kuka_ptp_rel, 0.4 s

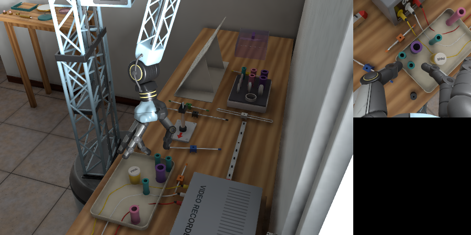R joints 45 67 -18 120 -22 -31 119, 326 -524 106, 18 -36 -92, -84 -54 4, 47, tips 0 -37 176, 30 124 158, 0 34 178, -30 125 157. Torso joints 806. Camera 499 -1422 937, -9 79 -61, 99 11 0

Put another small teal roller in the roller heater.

PTP_REL {A1 -0.60, A2 3.19, A3 -0.24, A4 -1.75, A5 0.87, A6 -1.31, A7 0.56}
GRIP(27.0)
SET_thumb({thumb_x 0.0, thumb_y 12.2, thumb_z 0.1})
SET_middle({middle_x 0.0, middle_y -11.5, middle_z 0.1})
